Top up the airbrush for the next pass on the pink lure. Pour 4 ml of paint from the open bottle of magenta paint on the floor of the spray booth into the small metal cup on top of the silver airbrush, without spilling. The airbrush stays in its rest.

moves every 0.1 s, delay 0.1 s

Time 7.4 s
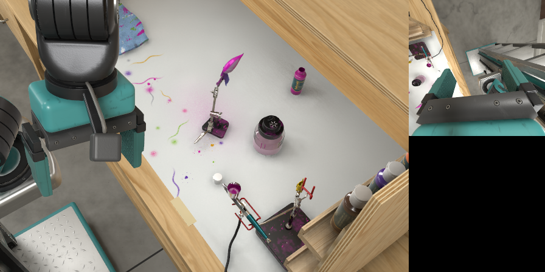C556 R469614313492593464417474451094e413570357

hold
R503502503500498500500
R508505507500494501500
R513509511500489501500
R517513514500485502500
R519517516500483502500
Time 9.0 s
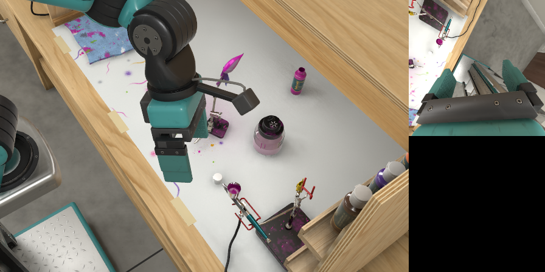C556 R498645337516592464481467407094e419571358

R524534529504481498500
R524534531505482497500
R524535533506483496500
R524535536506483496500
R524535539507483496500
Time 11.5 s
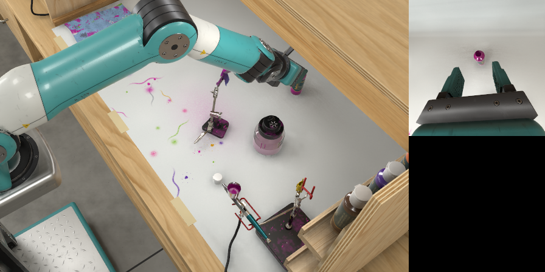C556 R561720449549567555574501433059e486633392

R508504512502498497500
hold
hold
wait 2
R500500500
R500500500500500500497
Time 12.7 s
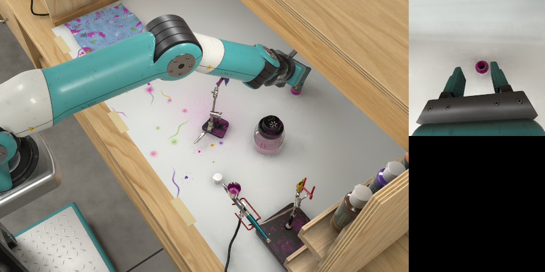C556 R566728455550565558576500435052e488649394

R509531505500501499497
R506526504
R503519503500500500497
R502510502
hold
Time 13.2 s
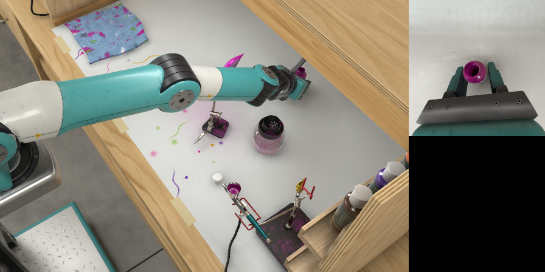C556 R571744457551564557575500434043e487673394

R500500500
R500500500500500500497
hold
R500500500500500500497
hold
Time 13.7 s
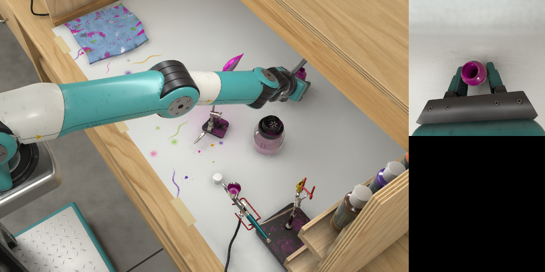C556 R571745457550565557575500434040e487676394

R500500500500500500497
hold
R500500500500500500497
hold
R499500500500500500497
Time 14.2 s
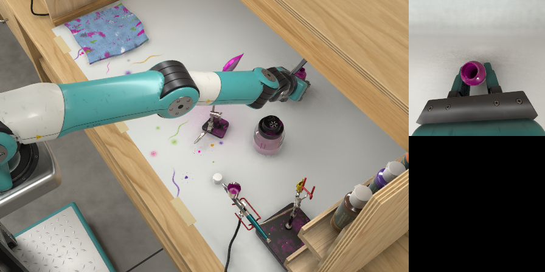C556 R571745457550564557575500434031e487676394

hold
R500500500500500500497
hold
hold
R500497500
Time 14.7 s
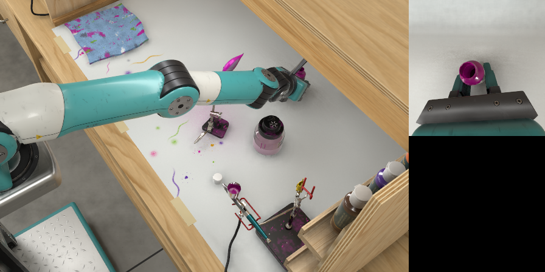C556 R571745457550564557575500434029e487676394

R500492500
R500484500
R499479498
R496477496
R494480494
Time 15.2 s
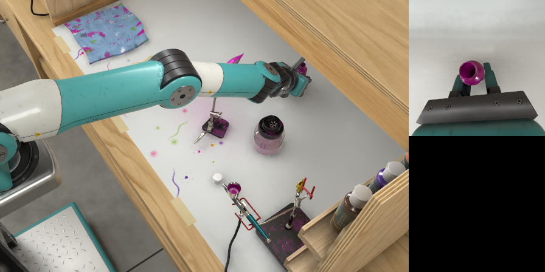C556 R571739457551564557575500434029e488667395

R495486495
hold
hold
hold
R500498499
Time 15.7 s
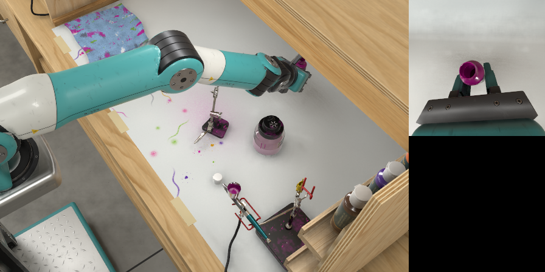C556 R569733455550564557575500434029e489656394

R500493493
R500486486499501501500
R498481478499502502500
R494477472499503502500
R489474466498503502500
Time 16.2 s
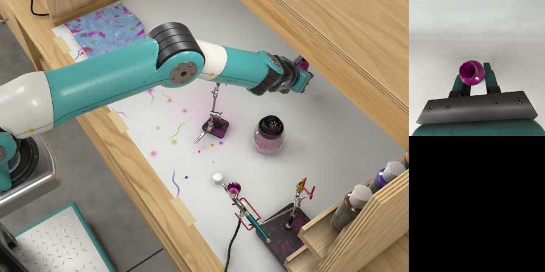C556 R568728449550566556574500433029e489648392

R484474464498503503500
R480475462498503503500
R478476463498503503500
R477476462499503502500
R477478462499503502500
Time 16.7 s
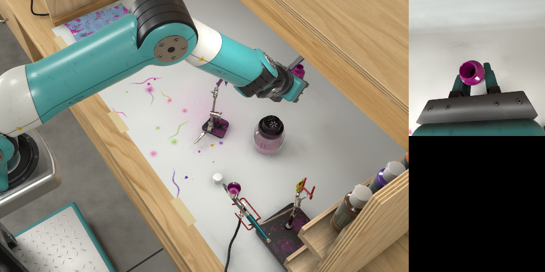C556 R559714430551569551570501428029e486623382

R478479462498504501500
R479479462497505501500
R479479459497505501500
R480480458497505501500
R480480458497505500500
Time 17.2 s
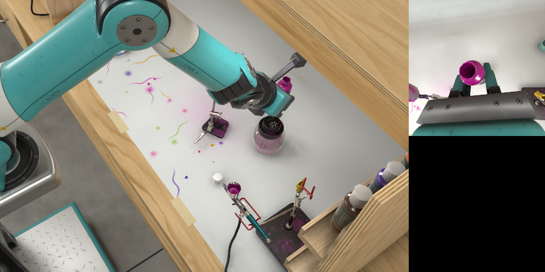C556 R547702408553572544564500423029e477604371

R480481460497506500500
R478482458496506501500
R478483458496506501500
R478485459496507500500
R477486459495507500500
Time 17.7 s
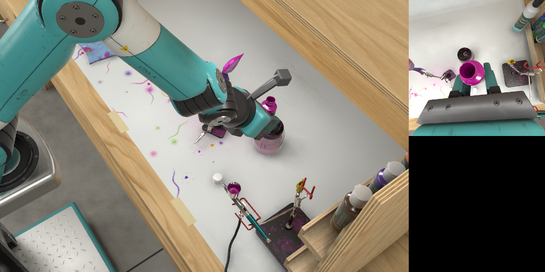C556 R535691385557575534555495417029e464590360

R476487459495507501500
R475489457494508502500
R473492457494508502500
R472496457493508502500
R475502459492508503500
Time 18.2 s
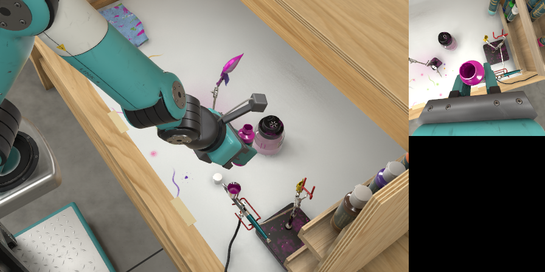C556 R519685360560579516541487410029e447579352

R478509461491508505500
R486518469491505506500
R496524481492502505500
R503522491494501504500
R504515498497500503500
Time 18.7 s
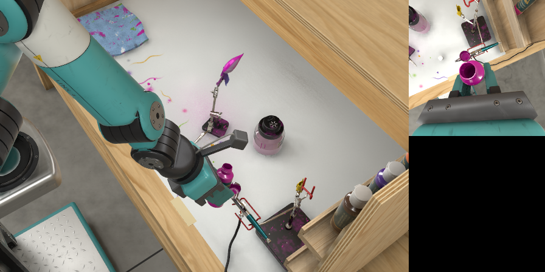C556 R512692344554584499535477409029e449580349

R502508500
hold
hold
hold
hold
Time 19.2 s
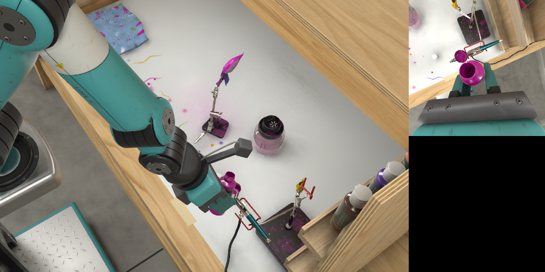C556 R513696344552585497535475410029e454583349

R500502498496500502500
R500505495492500505500
R499507495489500508500
R497507495487500510500
R497507496486500510500
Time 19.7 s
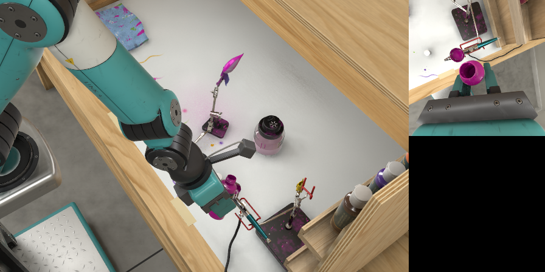C556 R512698342546588488538469413029e456584353

R497506497486500510500
R497504497486500510500
R498503497486500510500
R499502498486500510500
R499501499487500510500
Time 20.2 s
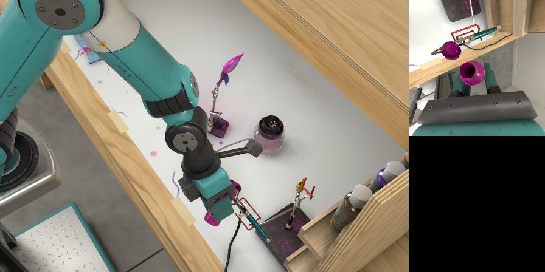C556 R511701340527589462546454424029e463589364

R498500499487500509500
R499499500487500508500
R500499500489500507500
R500499499493500506500
R500499500496500504500
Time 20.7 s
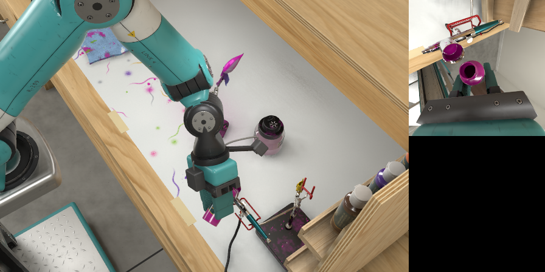C556 R511701339513581443554446436029e468595371

R500499500497500501500
hold
hold
hold
hold
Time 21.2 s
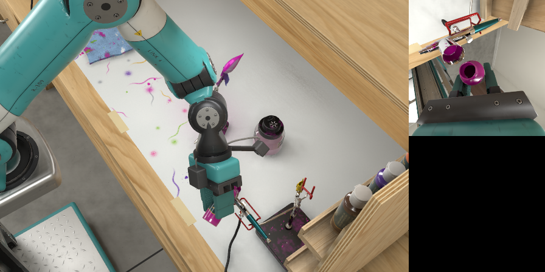C556 R511700339511579440555445437029e469595372

hold
hold
R500499500496500504500
R500497500491500507500
R500497501490500507500
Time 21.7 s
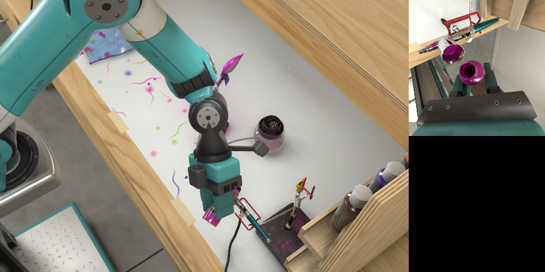C556 R510700339510578439557445439029e470596373

R500497500492501506500
R500497501493501505500
R500498500495500504500
R500498500496499503500
R500498500497500502500
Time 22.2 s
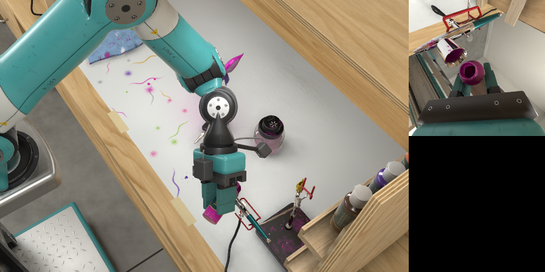C556 R511699339501569428563443447029e473602378

R500499501498500501500
hold
R500499500499500500500
hold
R500500500
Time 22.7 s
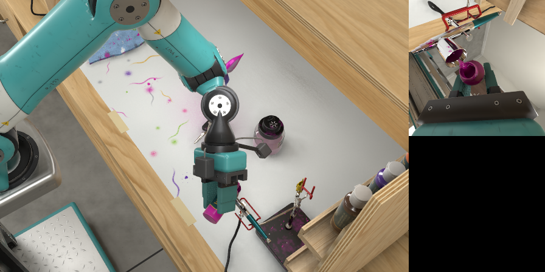C556 R511698339500566425564443449029e474603380

hold
hold
hold
hold
hold
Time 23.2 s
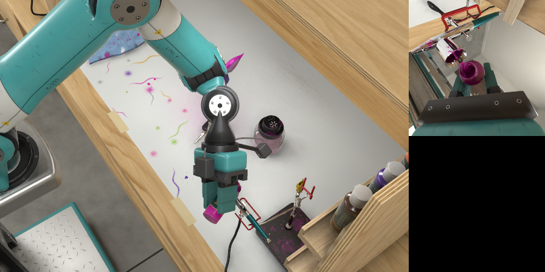C556 R511698339500566425564442449029e474603380

hold
hold
hold
hold
hold
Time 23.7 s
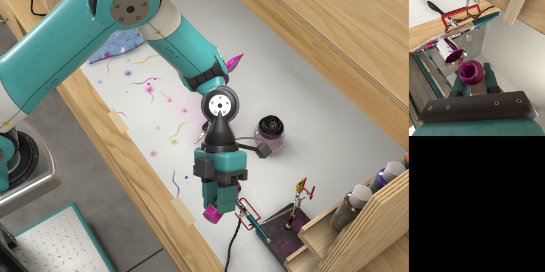C556 R511698339500566425564442449029e474603380

R500500500501500500500
R500501500503500498500
R499503500506500495500
R499503500508500494500
R500503500509500494500
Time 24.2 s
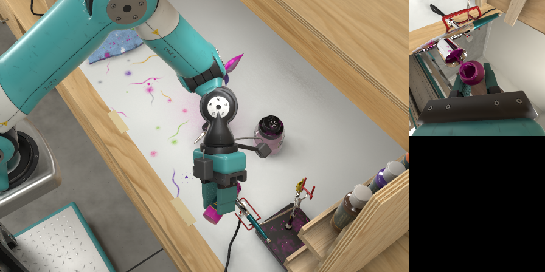C556 R511699339502570428562443446029e473601378

R500502500507500495500
R500501500504500497500
hold
hold
hold
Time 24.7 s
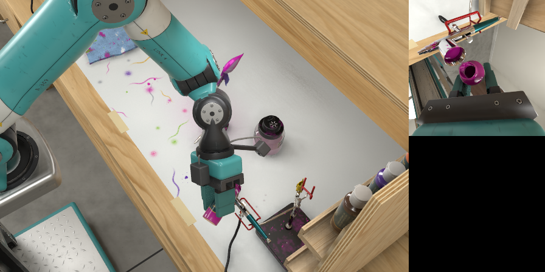C556 R511700339508576436558444440029e470597375

hold
hold
hold
hold
R500499500496500503500
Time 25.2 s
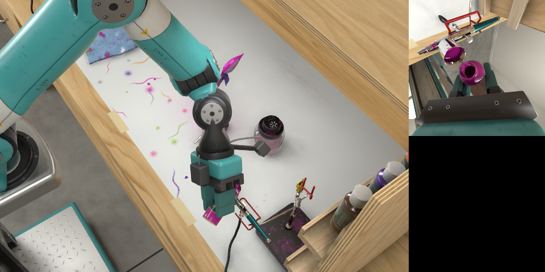C556 R511700339508576436558444440029e470597375

R500497500492500506500
R500496501491500507500
R499496500492500506500
R500497500494500504500
R500498500496500503500
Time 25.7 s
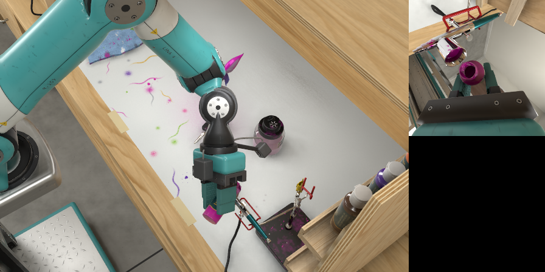C556 R511699339501569427563443447029e473602379

hold
R500499500499500500500
hold
R500500500
hold
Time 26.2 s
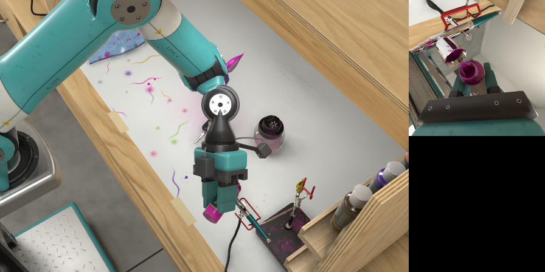C556 R511698339499566425564443449029e474603380

hold
hold
hold
R500502500503500498500
R500503500506500496500
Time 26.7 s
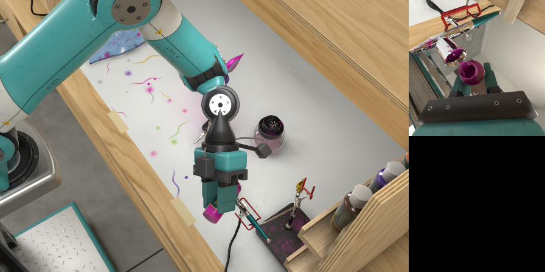C556 R511698339499566425564443449029e474603380

R500503500509500494500
R500503500510500493500
R499502500508500494500
R500502500504500497500
R500501500502500499500
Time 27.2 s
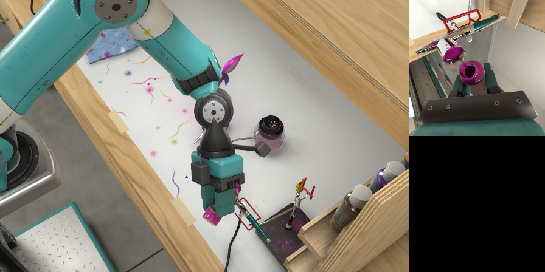C556 R510700339507575435558444441029e471598375

R500500500
hold
hold
hold
hold
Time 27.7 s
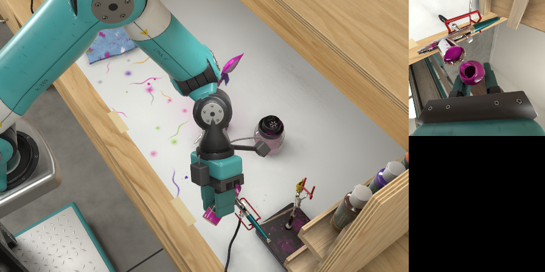C556 R511700339507577436558445440029e470597374

hold
hold
hold
hold
R500501500503500497500
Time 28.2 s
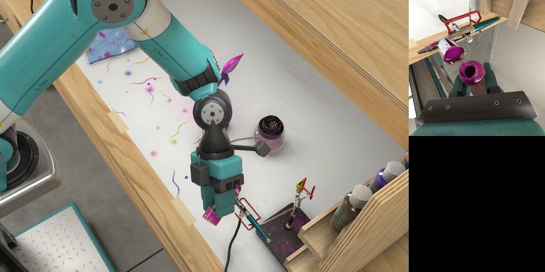C556 R511700339507577436558445440029e470597374

R500501500506500495500
R500501500509500493500
R500501501512500491500
R500501500514500490500
R501501501514500490500
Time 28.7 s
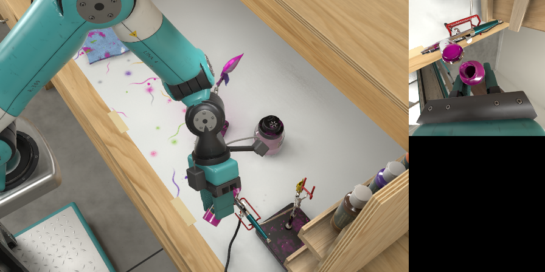C556 R511701339517584449551448432029e466591368

R501500502515500490500
R501498502515499490500
R502496502515499489500
R502495503515500489500
R502493504515500489500
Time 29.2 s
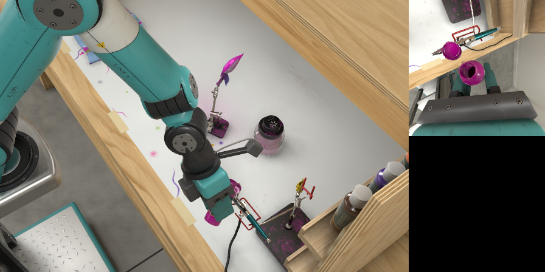C556 R511700340533590471543458420029e460586359

R502489505514500490500
R502479508514500490500
R503471513514500490500
R510471523514497491500
R518476534513494493500
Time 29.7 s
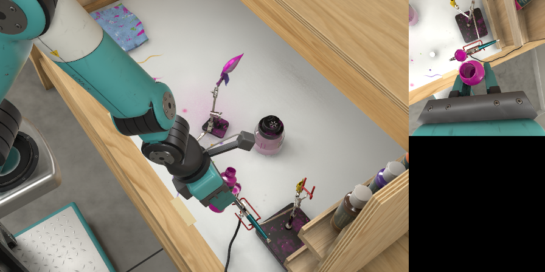C556 R513691344551586495536473410029e449580352

R525487540511493495500
R528496543509493496500
R529505544508492497500
R527509543507492498500
R527512542507493499500
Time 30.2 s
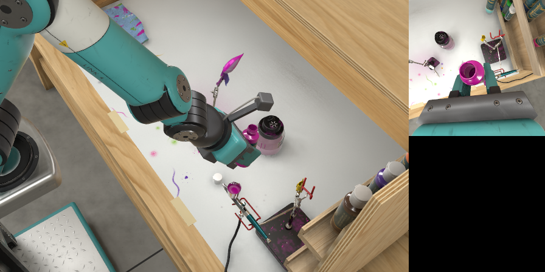C556 R526685366558579518545487412029e453582355

R526514543506493499500
R525516542505493499500
R524518542505494499500
R522519540505495500500
R521520541504494500500
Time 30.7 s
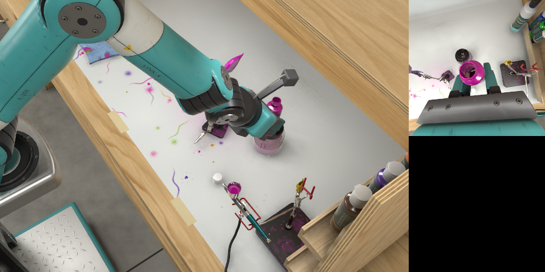C556 R540693389556576534556496417029e468592362

R521521541504494499500
R521522541504495499500
R521522541503496499500
R520522540503496499500
R521523539503495499500
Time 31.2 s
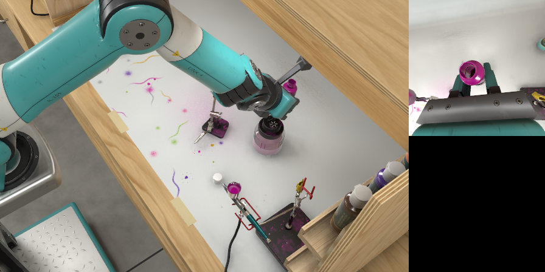C556 R552704412553572545564502423029e480608373

R521523538502496499500
R522524540502496498500
R521523538502496497500
R521524539501497497500
R519525539501497497500
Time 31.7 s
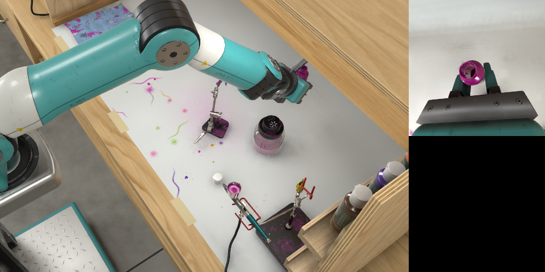C556 R565718435550568553571503429029e489634386

R516528540501497497500
R511529537501497497500
R505532533501497497500
R501535524501498497500
R499532513500499498500
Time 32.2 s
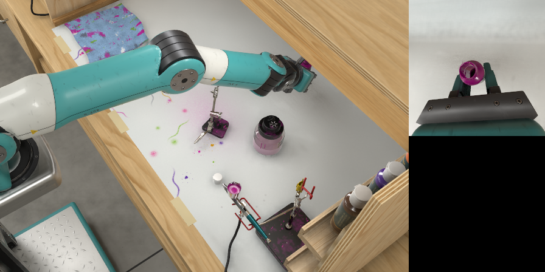C556 R571732454550565557575501433029e489657393

R500527504
R500519500
R500512500
hold
hold
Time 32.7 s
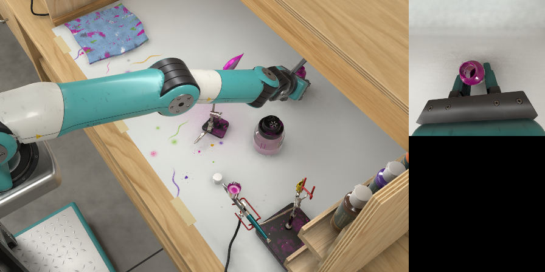C556 R571744457551564558575500434029e487675394

hold
hold
R500500500500500500519
hold
hold
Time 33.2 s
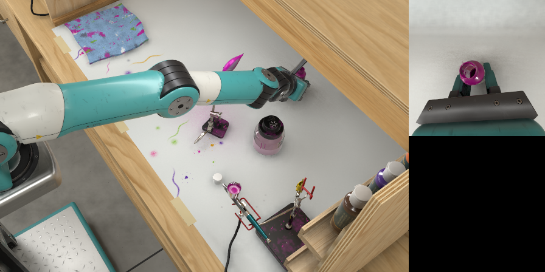C556 R571745458551564558575500434037e487676394

hold
R499494498500500500504
R497484496
R494471493500500500504
R491464490499500501500
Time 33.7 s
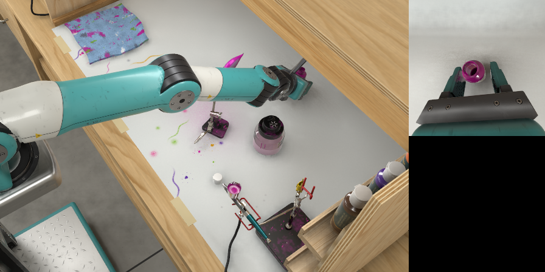C556 R570742457551564558575500434052e488669394

R489457487498500501509
R487456485497500502500
R487457484497500503510
R487456484497500504500
R487459485496500504510
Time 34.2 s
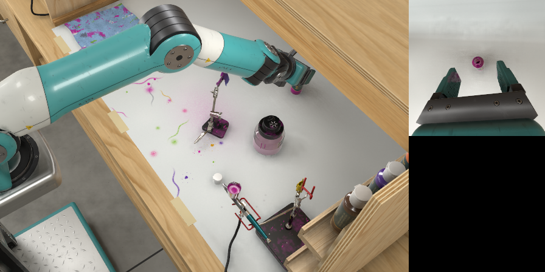C556 R564719450549567555575500434075e487637392

R487461485496500503500
R489468488497500502510
R493477492498500502500
R496486495
R498494497
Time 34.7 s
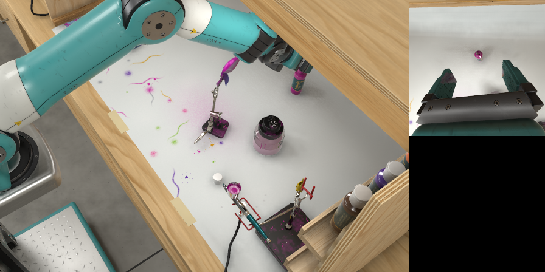C556 R558701443546573551575500434094e481617388

hold
hold
hold
hold
hold
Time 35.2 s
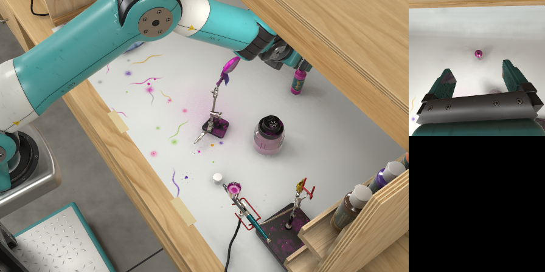C556 R557699442545573551575500434094e480616387

hold
hold
hold
hold
hold
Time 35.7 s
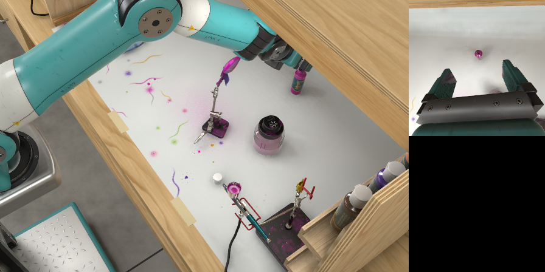C556 R557699442545573551575500434094e480616387

hold
hold
hold
hold
hold
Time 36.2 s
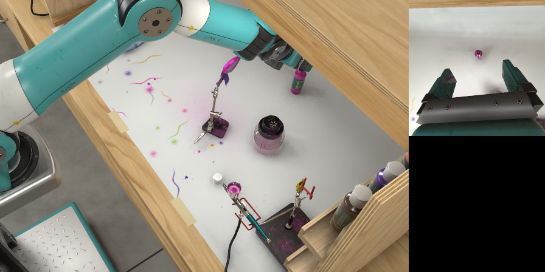C556 R557699442545573551575500434094e480616387

done
